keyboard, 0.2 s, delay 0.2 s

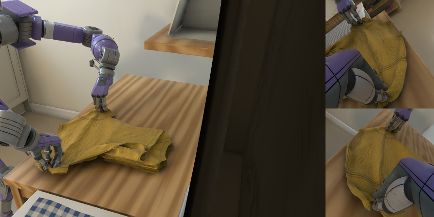R -327 548 617, 0 100 0, 36 0 93, 0, tips 15 39 125, 21 53 126, 2 51 126, -12 47 121. L -246 560 984, 0 100 0, 18 0 98, 0, tips 15 -40 125, 21 -52 126, 9 -52 126, -13 -47 122. Base. Camera 592, 2 49 87, 100 -3 0

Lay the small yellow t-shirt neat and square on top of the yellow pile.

R> a4 r3 s5 L> a3 w3
